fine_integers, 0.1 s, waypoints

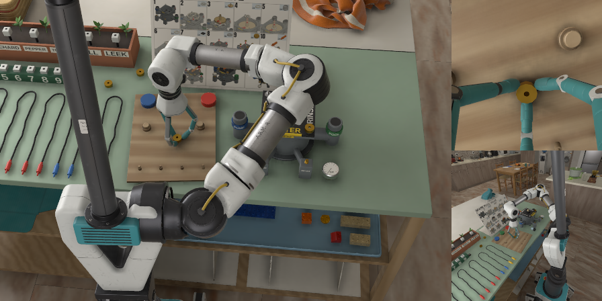R 475 -93 23, 1 0 -100, -71 -71 0, 22, tips 0 -16 201, 15 9 200, -16 9 200. Base. Camera -538 -305 1411, 57 4 -82, 4 -100 -2
47539,-9318,2310,-29004,12025,-112,2220,0,-1623,20050,1523,908,19980,-1602,933,20006,0,0,0

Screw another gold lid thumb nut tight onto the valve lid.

47559,-9297,2319,-28939,11991,-17,720,0,-1123,19850,1123,708,19780,-1202,633,19806,33,-87,-1
